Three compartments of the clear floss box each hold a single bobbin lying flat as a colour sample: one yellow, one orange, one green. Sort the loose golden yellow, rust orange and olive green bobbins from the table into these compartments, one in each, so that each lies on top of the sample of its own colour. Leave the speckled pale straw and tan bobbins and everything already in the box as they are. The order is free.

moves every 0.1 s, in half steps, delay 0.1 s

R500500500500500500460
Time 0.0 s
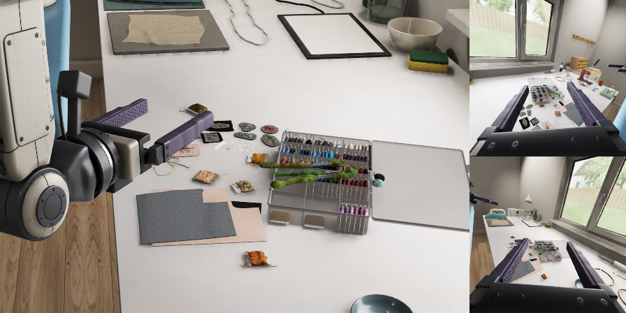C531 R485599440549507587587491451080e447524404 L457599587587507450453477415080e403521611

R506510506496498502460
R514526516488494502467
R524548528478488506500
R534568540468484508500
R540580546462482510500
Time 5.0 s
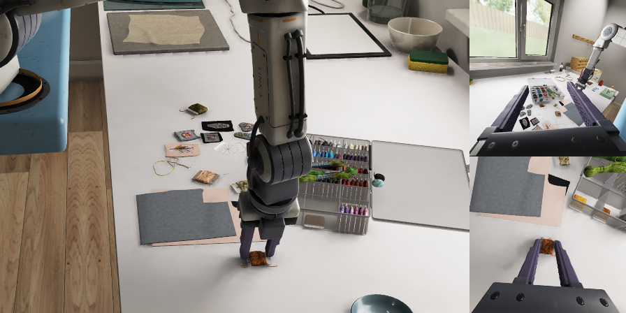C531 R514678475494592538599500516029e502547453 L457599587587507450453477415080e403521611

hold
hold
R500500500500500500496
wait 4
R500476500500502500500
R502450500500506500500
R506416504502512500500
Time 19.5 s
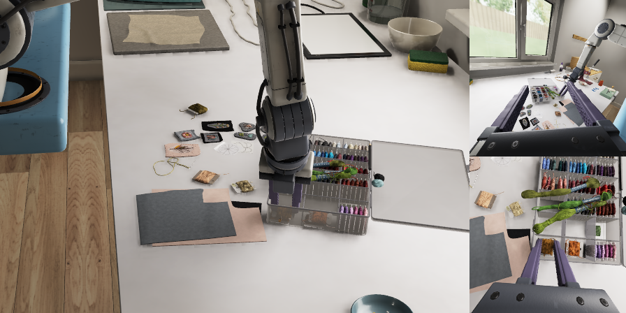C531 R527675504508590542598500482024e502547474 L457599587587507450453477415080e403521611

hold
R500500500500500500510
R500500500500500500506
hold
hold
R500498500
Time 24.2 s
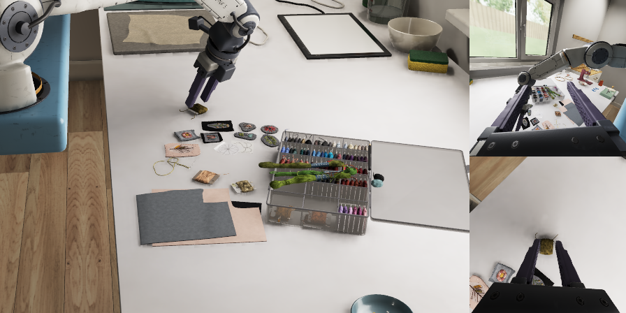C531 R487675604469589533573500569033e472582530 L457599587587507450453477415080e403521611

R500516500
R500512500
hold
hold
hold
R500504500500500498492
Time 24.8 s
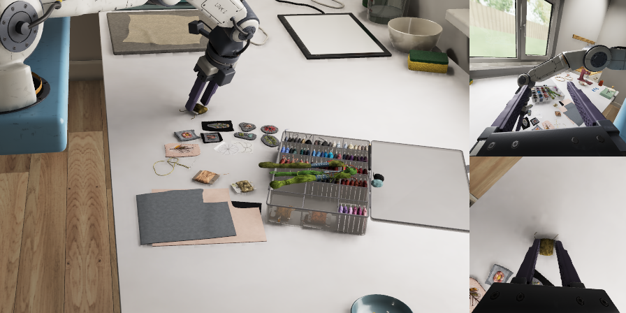C531 R487677604468589533573500569033e472584530 L457599587587507450453477415080e403521611

hold
hold
R500504498498500500496
hold
hold
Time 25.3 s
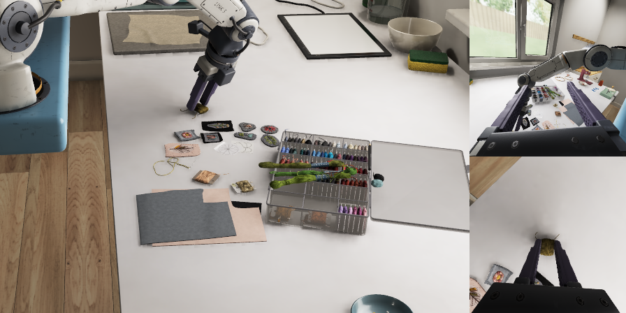C531 R487677604469589533573500569027e472584530 L457599587587507450453477415080e403521611

hold
hold
R500476498500502500500
R500446496500508500500
R508408488500516500500
R520390474500522500500
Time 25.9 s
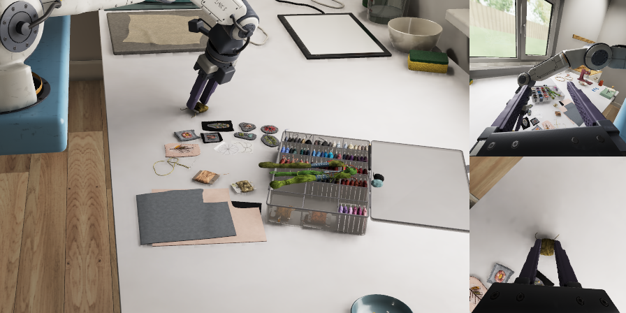C531 R487673604470589534574500567027e472576530 L457599587586507450453477415080e403521611

R543404442500526500500
R563430415500530500500
R577460393498530500500
R585482383498530500500
R589492379498530500500
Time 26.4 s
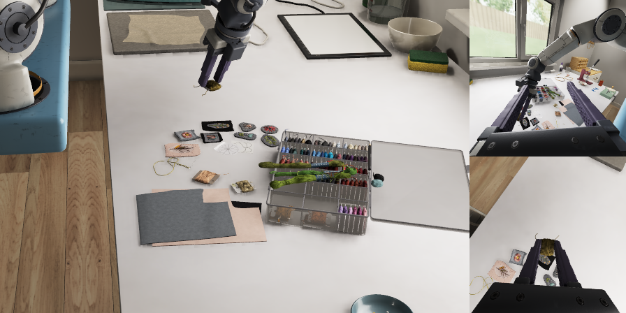C531 R499658589477589539586500551027e477553521 L457599587586507450453477415080e403521611

R591498377500532500500
R591500377500532500500
R591500377500532500500
R591500377498530500500
R591500377498530500500
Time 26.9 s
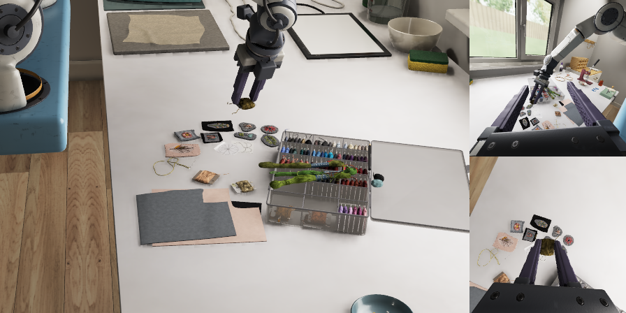C531 R514658567485589543594500533027e486546507 L457599587586507450453477415080e403521611

R591500377498530500500
R591500377500532500500
R591500375500532500500
R593500375500532500500
R593500375500532500500
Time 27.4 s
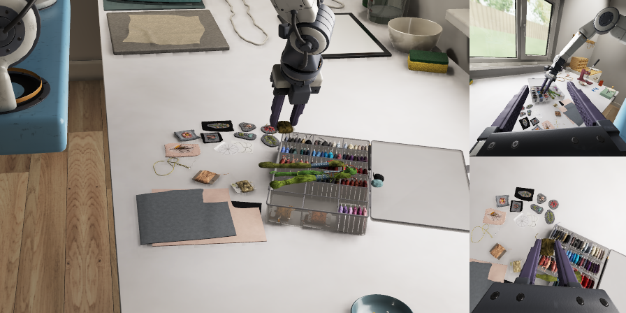C531 R532658543494589545599500513027e494544492 L457599587586507450453477415080e403521611

R591502377500532500500
R591502377498532500500
R589506379498530500500
R581520391498528500500
R567536409500524498500
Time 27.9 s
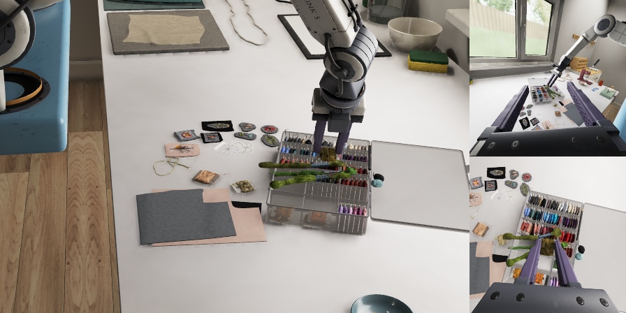C531 R550658520503589545600500492027e501547478 L457599587586507450453477415080e403521611

R545546440500518498500
R524546468
R510534486
hold
hold
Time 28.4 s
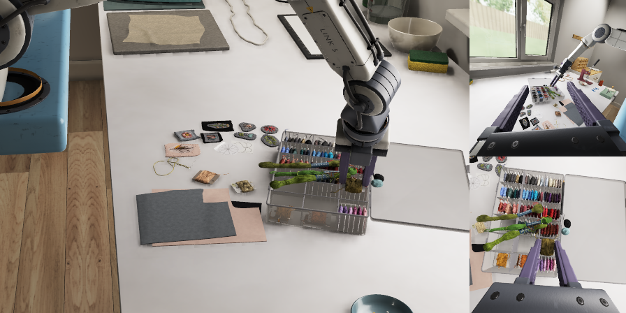C531 R557666510508589545598500483027e504554474 L457599587587507450453477415080e403521611

R500502500
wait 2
R500502502
R502504502500502502500
R502508504
R500512502
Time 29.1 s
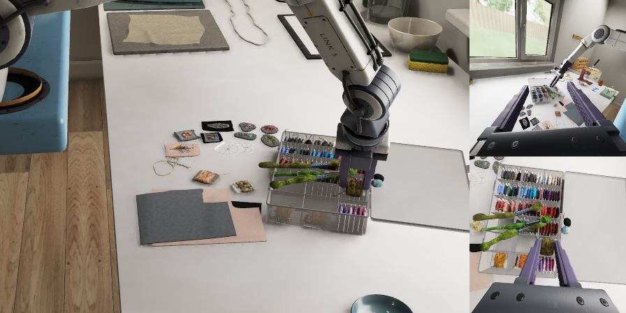C531 R557667510508589544598500482027e504555474 L457599587587507450453477415080e403521611

R500512502
R500510500
hold
hold
hold
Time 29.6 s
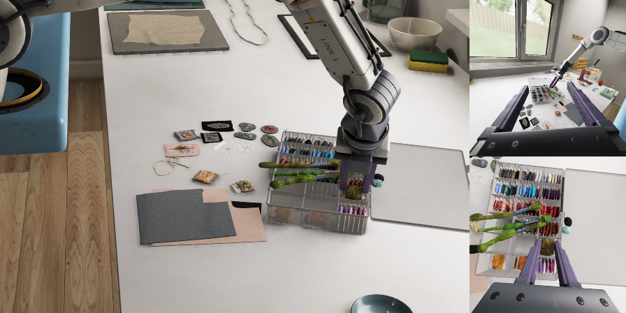C531 R557668510508589545598500482027e505556474 L457599587587507450453477415080e403521611

R500502500500500500510
R500500500500500500504
hold
R500500500
hold
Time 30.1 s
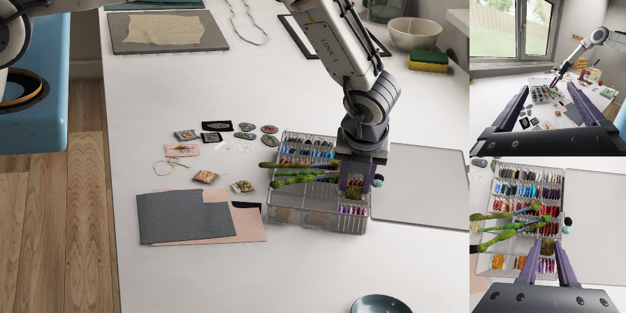C531 R557668510508589545598501482027e505556474 L457599587587507450453477415080e403521611

hold
hold
hold
hold
R500500500500500500484
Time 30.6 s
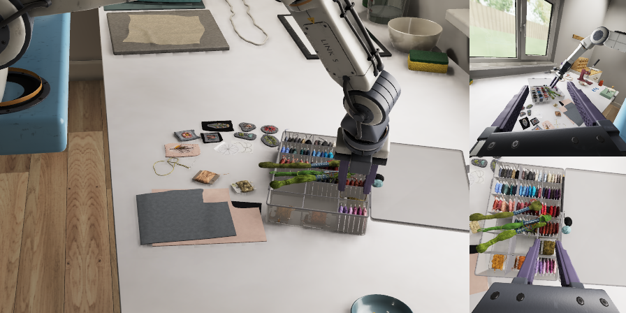C531 R557669510508589545598501482031e505556474 L457599587587507450453477415080e403521611

hold
R500504500500498498500
R500508498
R500512498
R500514498
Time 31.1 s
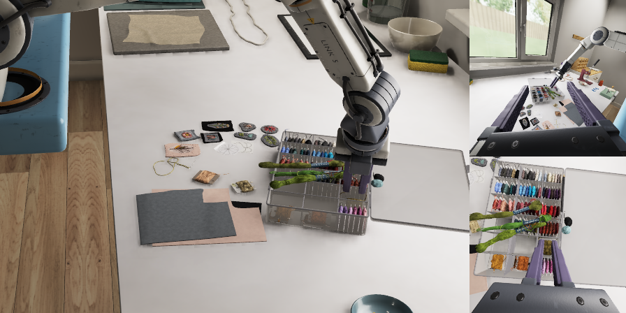C531 R557669510508589545598500482015e505557474 L457599587587507450453477415080e403521611

R500514500
R500514500
R500516500
R500516500
R500516500
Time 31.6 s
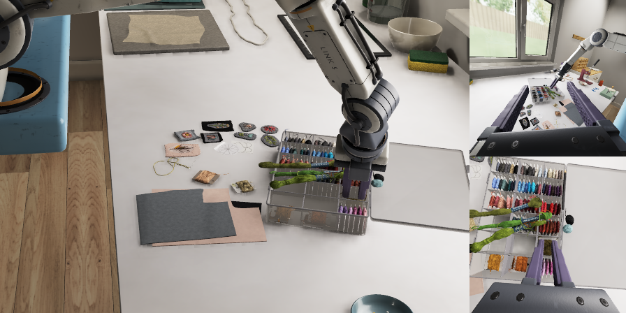C531 R557673510508589545598500482015e506559474 L457599587587507450453477415080e403521611

R500512500
hold
hold
hold
R500486500
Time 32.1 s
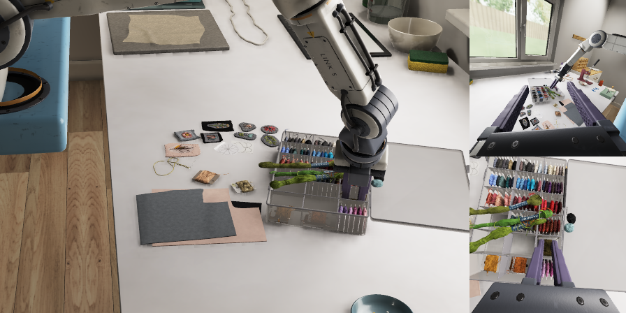C531 R557674510508589545598500482015e506560474 L457599587587507450453477415080e403521611

R500472500
R500458500
R500454500
R498466500
hold
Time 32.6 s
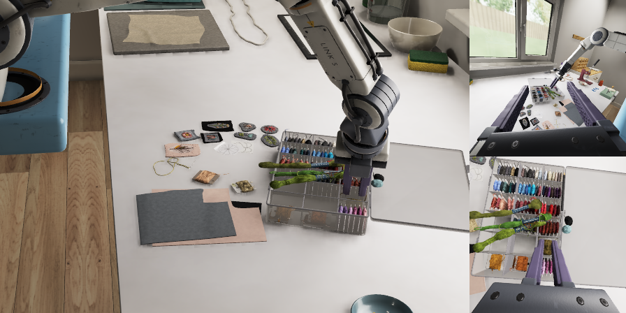C531 R557668510508589545598500482015e504555474 L457599587587507450453477415080e403521611

hold
hold
R500498500
hold
R500496500500500500540
R500476500500500500540
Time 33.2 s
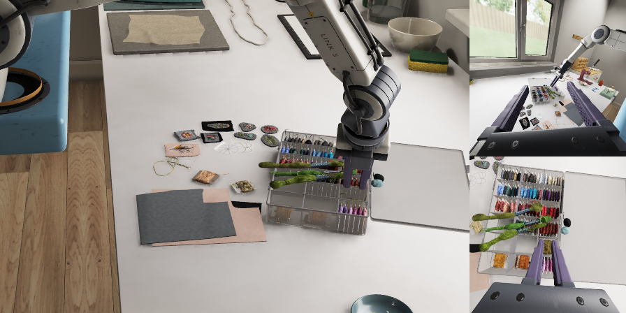C531 R557666510508589545598500482015e504554474 L457599587587507450453477415080e403521611

R496452498500500500540
R480424488500500500532
R460406474
R438402459
R422406449
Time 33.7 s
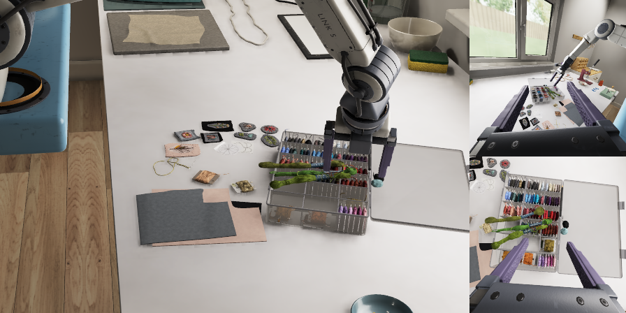C531 R554655508509589545598499482080e499541472 L457599587586507450453477415080e403521611

R411414441
R407422439
R409428439
R415436445
R428446453
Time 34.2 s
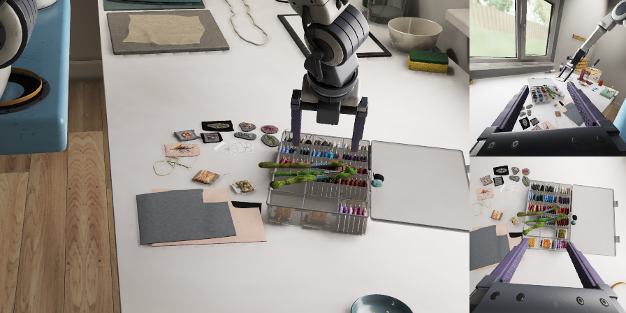C531 R537639497509589545598499482080e486522465 L457599587586507450453477415080e403521611

R442458465
R464474478
R480486490
hold
hold
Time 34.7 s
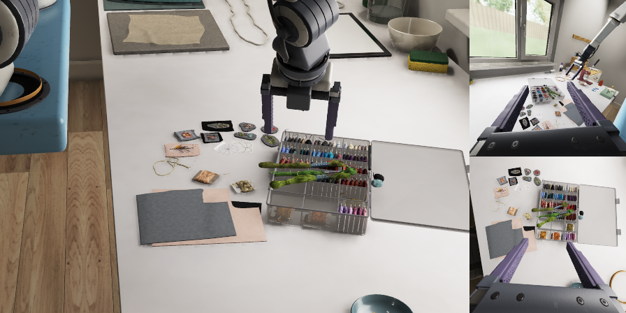C531 R528632491508589545598500482080e480516462 L457599587586507450453477415080e403521611

hold
hold
hold
hold
hold
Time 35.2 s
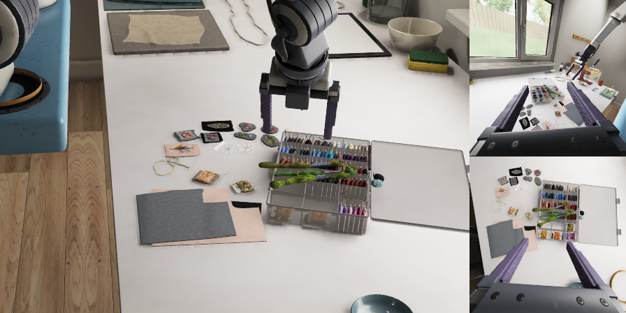C531 R528632491508589545598500482080e479516462 L457599587586507450453477415080e403521611

hold
hold
hold
hold
hold
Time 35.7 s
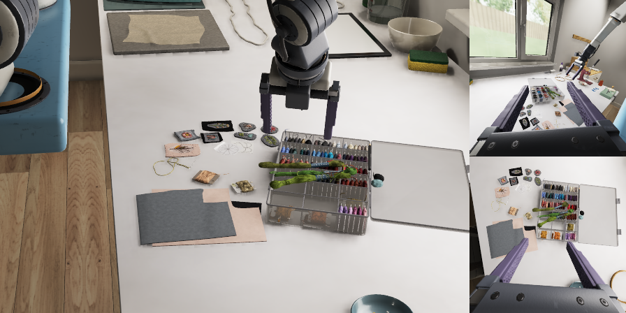C531 R528632491508589545598500482080e479516462 L457599587586507450453477415080e403521611

done
